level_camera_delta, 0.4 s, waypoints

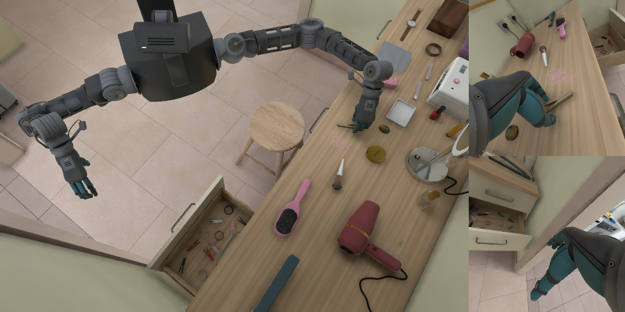R -511 988 349, 0 100 0, 34 0 -94, 96, tips 15 -12 123, 21 106 124, 4 106 125, -13 107 122. L 446 1062 590, -1 100 0, 14 0 99, 21, tips 15 -22 124, 15 -73 125, 6 -44 75, -10 -40 66. Base. Camera 1489, -2 92 40, 100 2 0

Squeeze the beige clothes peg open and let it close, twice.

R500500500 L500499500500500500489t500493500i500508500m500500500r500500500 B500500500
